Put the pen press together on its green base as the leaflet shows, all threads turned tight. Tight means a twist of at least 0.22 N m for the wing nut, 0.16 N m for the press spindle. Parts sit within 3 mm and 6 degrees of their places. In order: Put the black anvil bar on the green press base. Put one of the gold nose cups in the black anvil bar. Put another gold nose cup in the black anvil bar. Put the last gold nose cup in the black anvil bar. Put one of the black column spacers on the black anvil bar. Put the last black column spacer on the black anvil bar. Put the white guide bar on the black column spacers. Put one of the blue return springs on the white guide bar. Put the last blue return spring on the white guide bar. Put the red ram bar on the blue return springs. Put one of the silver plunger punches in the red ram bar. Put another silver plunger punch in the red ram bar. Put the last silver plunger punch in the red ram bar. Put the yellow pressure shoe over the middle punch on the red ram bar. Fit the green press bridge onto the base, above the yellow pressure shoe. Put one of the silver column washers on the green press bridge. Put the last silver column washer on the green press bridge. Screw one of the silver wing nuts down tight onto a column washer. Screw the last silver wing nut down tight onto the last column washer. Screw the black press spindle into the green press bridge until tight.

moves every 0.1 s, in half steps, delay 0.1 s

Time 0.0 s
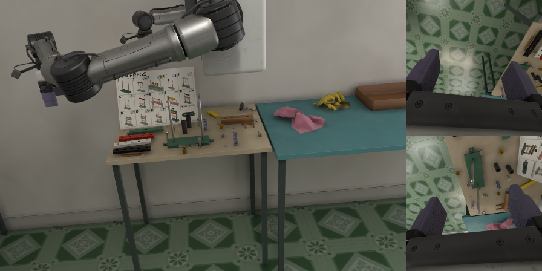C527 R432617665500600500498500600094e509571694 L371610547500600500498500600094e416571479

hold
R509508514500490500500
R523522534500472500500
R536536551500458500500
R540542562500450500500
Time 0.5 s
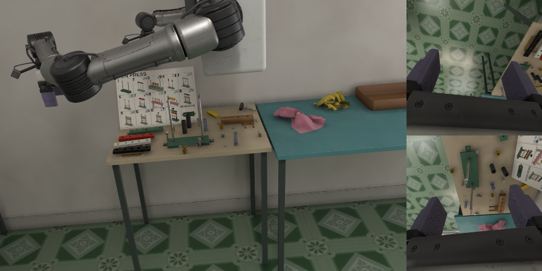C527 R436621671500600500480500598094e516576692 L371610547500600500498500600094e416571479

R542546569500446500500
R544546569500444500500
R545544567502444500500
R543544567502444500500e543514483
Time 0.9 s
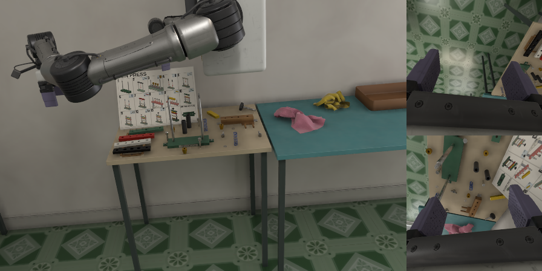C527 R446631686500600500443500582094e527580688 L371610547500600500498500600094e416571479

R543544567502446500500e537518481
R541542564500448500500e530520482
R535536555500456500500e525524481
R526526540502466500500e516522485
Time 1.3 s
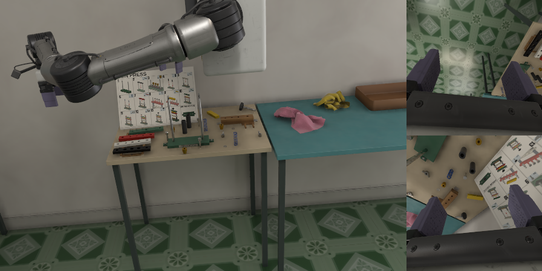C527 R454640699500600499417500556094e534584684 L371610547500600500498500600094e416571479

R515516524502478500500
hold
hold
hold
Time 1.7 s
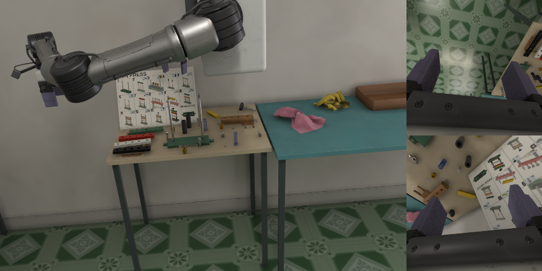C527 R456642702500600500412500548094e535585683 L371610547500600500498500600094e416571479

hold
R500500500
L504498493
L519494467
L536488438
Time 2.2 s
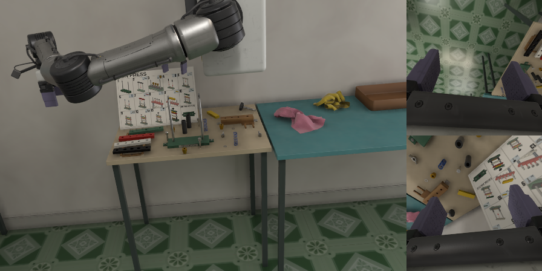C527 R456642702500600500412500548094e535585683 L371609546500600500498500600094e416571478

L544486418
L550484411
L550484409
L551484407e536494401
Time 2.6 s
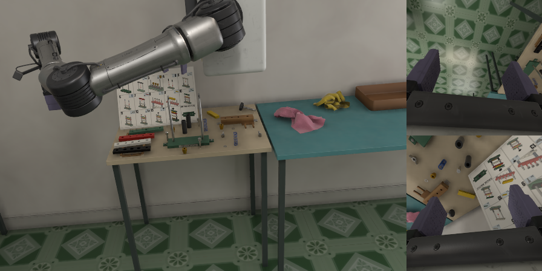C527 R456642702500600500412500548094e535585683 L382606526499600500498500600094e421573455

L553482407
L553482407
L552484409
L550484409
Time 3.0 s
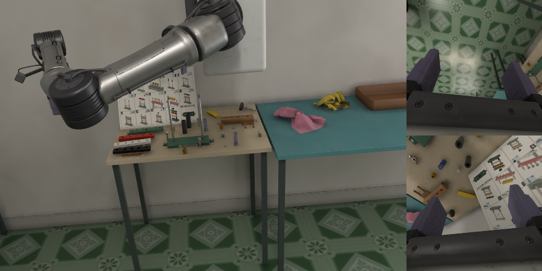C527 R456642702500600500412500548094e535585683 L393602507499600500498500600094e431571435

L550482409
L550482409
L552482409
L553484407
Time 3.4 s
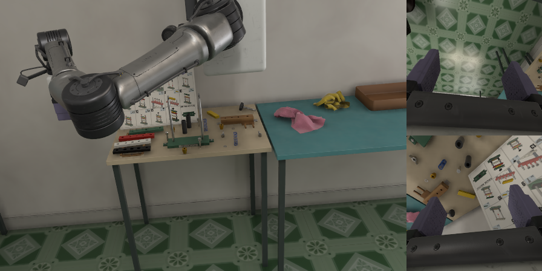C527 R456642702500600500412500548094e535585683 L404598488500600500498500600094e445568418

L551482407
L550482409
L550482411
L552484409
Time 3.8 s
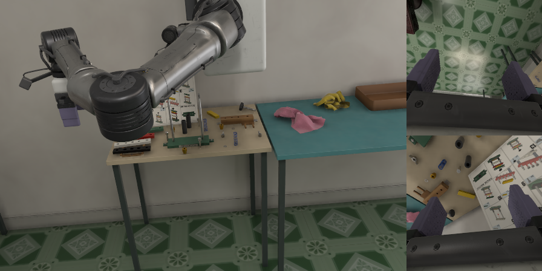C527 R456642702500600500412500548094e535585683 L414595470500600500498500600094e458564407

L552484409
L552484409
L548482412
L547484416
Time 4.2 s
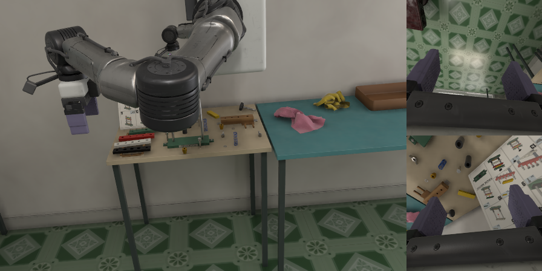C527 R456642702500600500412500548094e535585683 L426591449500600500498500600094e486554394

L540486431
L529490449
L514496472
hold
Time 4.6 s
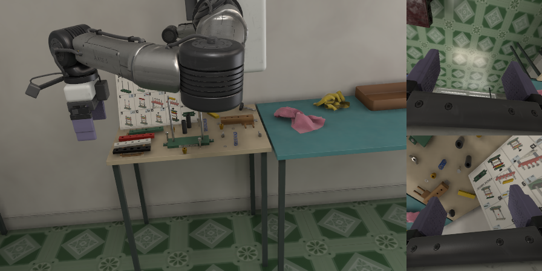C527 R456642702500600500412500548094e535585683 L432589438500600500498500600094e500548392

L500500500
R500500500
R495504495500502500460
R476522476500512500460
R456540458500522500460
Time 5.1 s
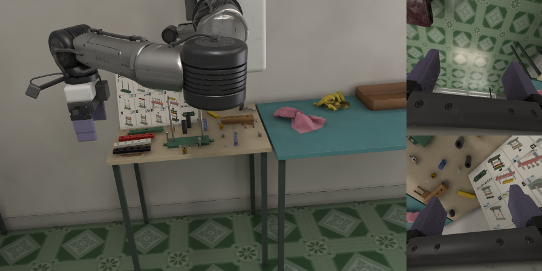C527 R455643701500600500413500550094e534586683 L432589438500600500498500600094e500548392

R441554442500530500500
R436560437500534500460
R432562434500536500466e435554486
R432560434500534500500e436566474
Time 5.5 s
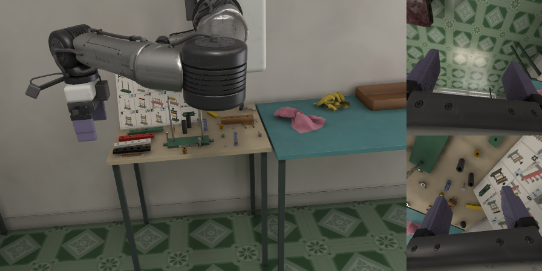C527 R443654689500600500426500568066e521594683 L432589438500600500498500600094e500548392

R433562432500534500500
R434562435500536502500
R434562435500536502500
R434564435500534500500
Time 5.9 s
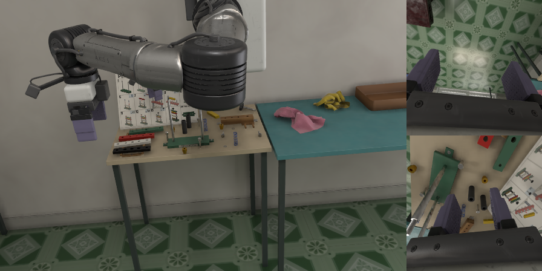C527 R429667675500600500447500585045e507609674 L432589438500600500498500600094e500548392

R434564435500534500500
R436566437500534502500
R437570439500534502500
R439570440500534500500
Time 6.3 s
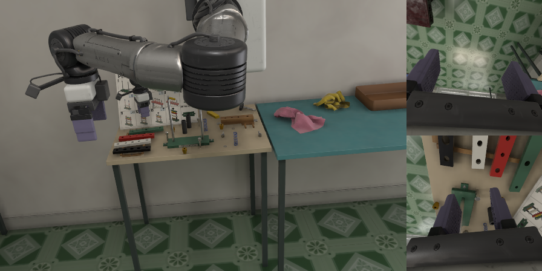C527 R416680663500600500467500594045e497619663 L432589438500600500498500600094e500548392

R443570443500534500500
R448564448502530500500
R463550461502524500500
R474534476500516500500
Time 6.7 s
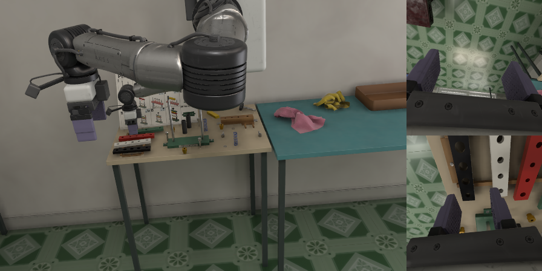C527 R403696650501600500492500600045e481628646 L432589438500600500498500600094e500548392

R490516490
R497504497
hold
hold
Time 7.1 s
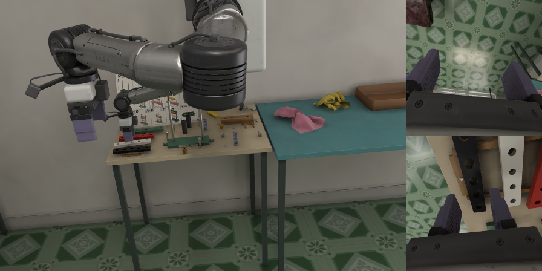C527 R401699648501600500497500600045e478629644 L432589438500600500498500600094e500548392

R500528500500502502500
R500556500
R500564498
R498554500
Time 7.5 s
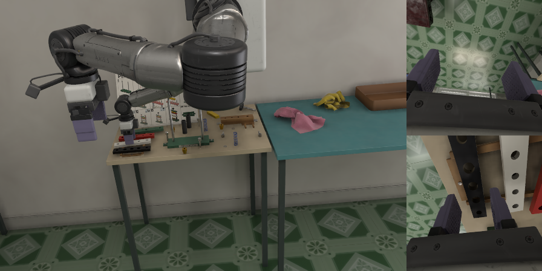C527 R401706647500600499498501600045e475629640 L432589438500600500498500600094e500548392

R498542500
R500530500
R500516500
R500506500
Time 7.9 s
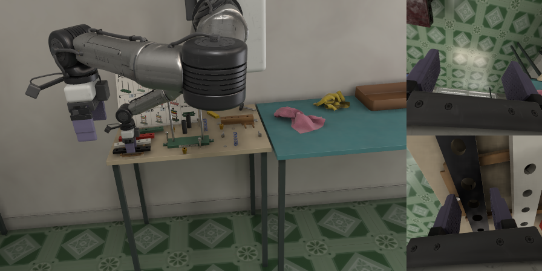C527 R400715647500600500498500600045e471629637 L432589438500600500498500600094e500548392

hold
R502500500502500500460
R502500500500500500460
R500500500500500500460
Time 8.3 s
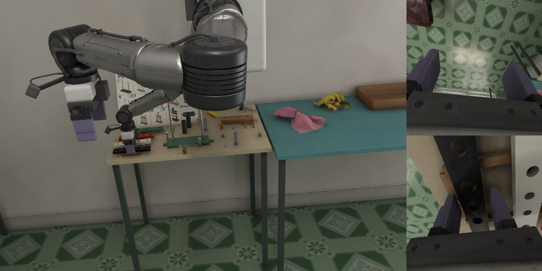C527 R400715647500600500498500600045e471629637 L432589438500600500498500600094e500548392

hold
R500500500500500500464
R500500500
hold
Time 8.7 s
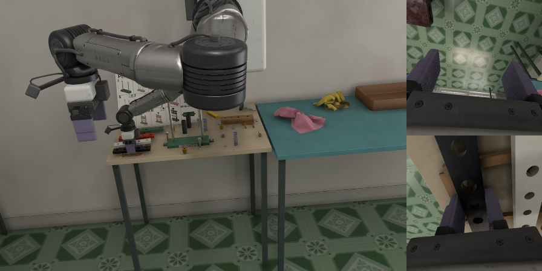C527 R400715647500600500498500600032e471629637 L432589438500600500498500600094e500548392

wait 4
R500468500
R500436500
R497410503
R497398503
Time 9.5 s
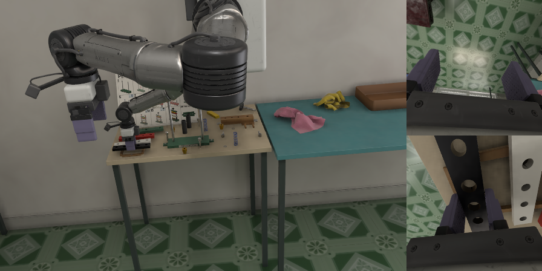C527 R401707647500600500498500600032e477629642 L433589438500600500498500600094e500548392

R498392502
R498392502
R498394502
R498392502
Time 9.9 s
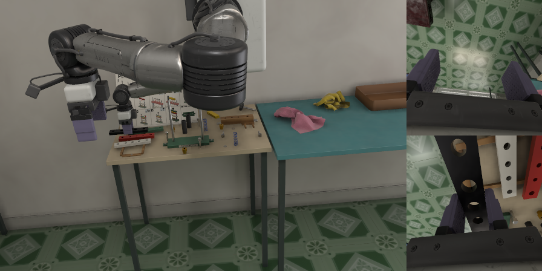C527 R401685647500600500498500600032e482627649 L432589438500600500498500600094e500548392

R498394502
R498394500
R498392500
R498394502
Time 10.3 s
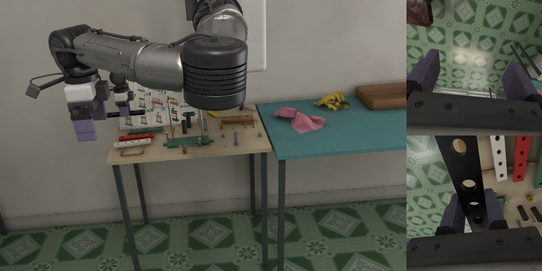C527 R401666647500600500498500600032e482624653 L432589438500600500498500600094e500548392

R498396502e481466539
R496402501e480448557
R497420503e483446558
R500440502e486456544
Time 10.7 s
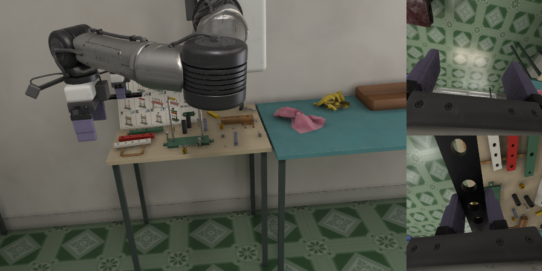C527 R400643647500600500498500600032e478615664 L432589438500600500498500600094e500548392

R500468498e493474525
R498486500
hold
hold
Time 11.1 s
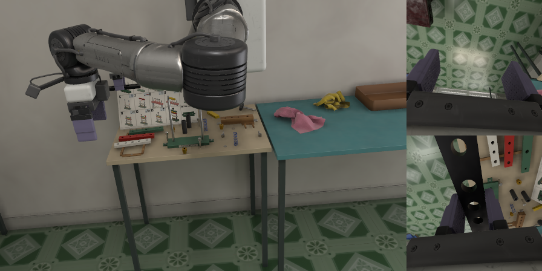C527 R400638647500600500498500600032e477612667 L432589438500600500498500600094e500548392

hold
hold
B496500505
B485500518
B469500536
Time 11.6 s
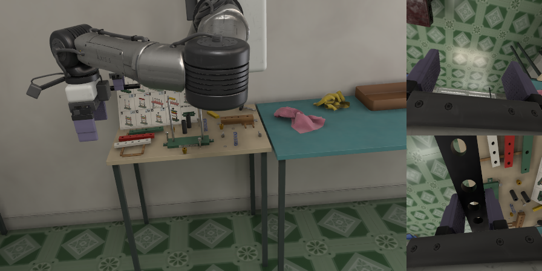C527 R400637645500600500496500600032e477612666 L436589436500600500496500600094e505548392

B454501552
B446503561
B445505562
B451507556
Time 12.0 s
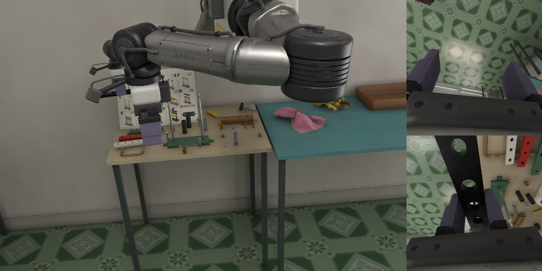C527 R406638627500600500482500598032e478612661 L472589426500600500481500598094e539548392

B463507544
B479505526
hold
hold
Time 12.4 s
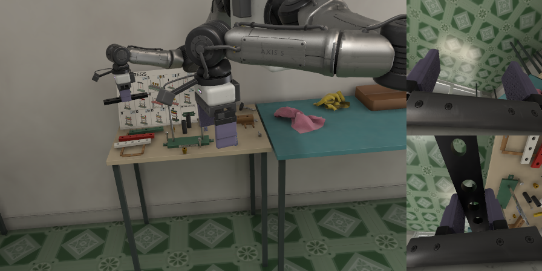C527 R412638613500600500471500596032e480612653 L500589420500600500470500596094e577548395

hold
hold
hold
hold
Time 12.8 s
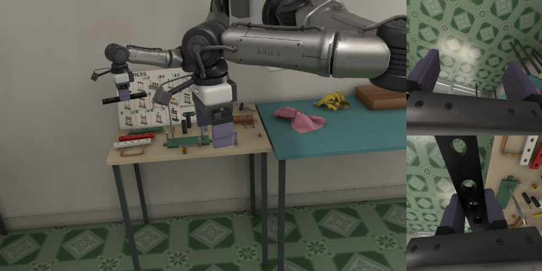C527 R411638613500600500471500596032e480612653 L498589420500600500471500596094e575548394

hold
hold
R500496500 L500504500
Re497506501 L500510500e500510500
Re495512502 L500514500e500516500
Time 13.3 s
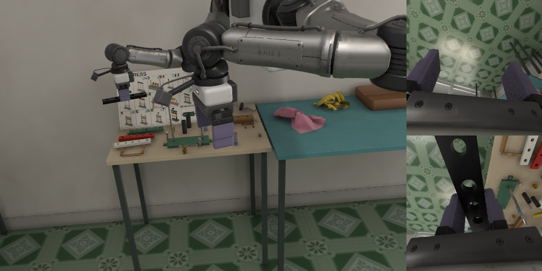C527 R411638613500600500471500596032e480612653 L498590420500600500471500596094e576548394

Re492514503 L499518502e500522500
Re492516503 L499522502e500524500
Re490520502 L500528500e500528500
Re488522501 L500530500e500532500
